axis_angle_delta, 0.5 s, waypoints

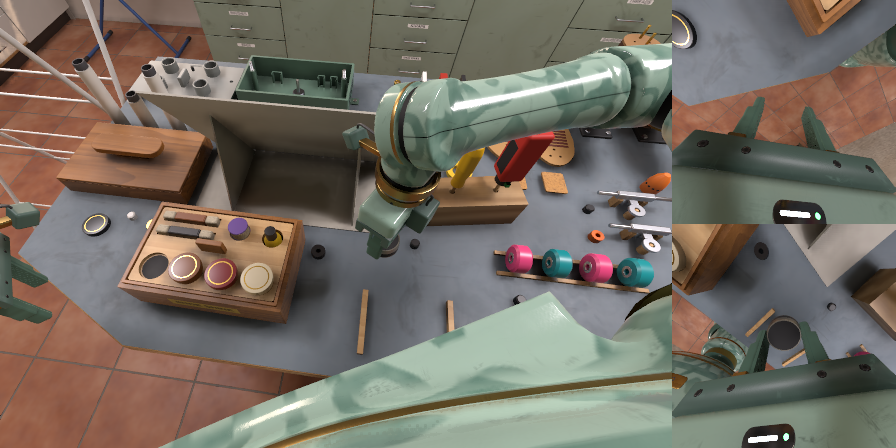R 313 -169 155, 0 5 -100, 54 -84 -4, 43. L 421 339 108, -2 0 -100, -98 -18 2, 53. Base. Head -20 59. Camera 125 -23 572, 48 -18 -86, -34 -94 0

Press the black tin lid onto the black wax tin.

right position: 0.4 13.1 1.2; rotation: 0.06 -0.07 1.00 34.1; gripper: 3.7
left position: 0.0 0.0 0.0
base: 0.0 0.0 0.0
head: 0.1 0.0
